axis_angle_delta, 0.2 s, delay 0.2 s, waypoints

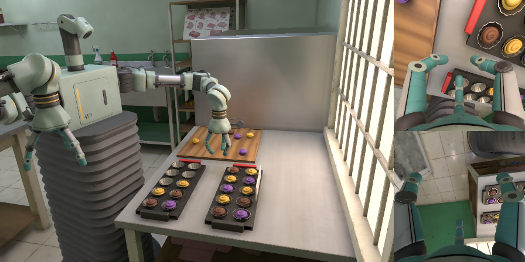R 331 -321 279, 0 0 -100, 37 93 0, 142, tips 0 -82 147, 71 41 147, -71 41 147. L 506 278 88, 0 0 -100, 92 -38 0, 49, tips 0 33 146, 28 -16 146, -28 -17 146. Base. Camera 1075 -744 623, -52 78 -35, 84 54 -5

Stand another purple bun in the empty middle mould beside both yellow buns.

right rotation: 0.02 0.07 1.00 0.8
left position: 2.3 11.0 -0.1; rotation: 0.46 -0.39 0.80 0.5; gripper: 4.9; thumb: 0.0 0.0 0.0; index: 0.0 0.0 0.0; middle: 0.0 0.0 0.0
base: 0.0 0.0 0.0
